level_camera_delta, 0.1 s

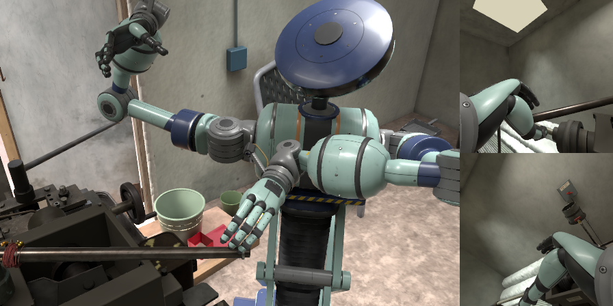R -194 304 863, 43 25 -87, -90 4 -44, 96, tips 15 -12 123, 21 106 124, 4 106 125, -13 107 122. L -5 541 590, -61 62 -49, -3 60 80, 45, tips 15 -17 124, 21 -76 126, 4 -77 125, -12 -77 122. Camera 1743, 0 53 85, 100 1 0

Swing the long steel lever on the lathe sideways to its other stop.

R500500500500500500500 L484515489500500500492t500496500i500506500m500505500r500505500
